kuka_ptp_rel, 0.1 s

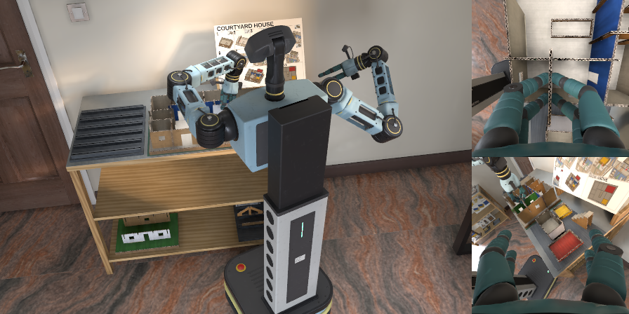R joints -44 37 82 127 -58 94 -115, 283 -396 270, 57 62 -54, 55 -78 -32, 112, tips 19 -66 131, 19 66 131, -19 66 131, -19 -66 131. L joints 96 6 -97 82 -89 98 55, 460 2 150, 3 23 -97, 94 -33 -5, 0, tips 19 7 130, 19 -6 130, -19 -6 131, -19 7 130. Torso joints 673. Base. Camera -1097 674 1307, 69 -31 -65, -44 -89 -4

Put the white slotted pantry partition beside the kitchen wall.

L: PTP_REL {A1 -0.13, A2 -0.02, A3 -0.09, A4 -0.01, A5 -0.10, A6 -0.12, A7 0.02}
